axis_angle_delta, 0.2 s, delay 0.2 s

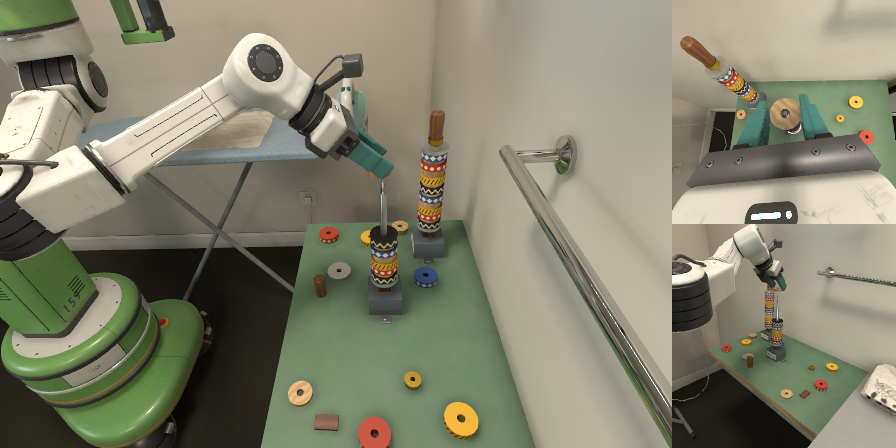R 912 -147 353, 71 13 -70, 18 -98 0, 43. Base. Camera 904 -669 640, -11 78 -62, 99 7 -9

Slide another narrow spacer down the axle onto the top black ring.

position: 0.8 0.2 -2.8; rotation: -0.21 -0.87 -0.45 0.3; gripper: 3.3
base: 0.0 0.0 0.0
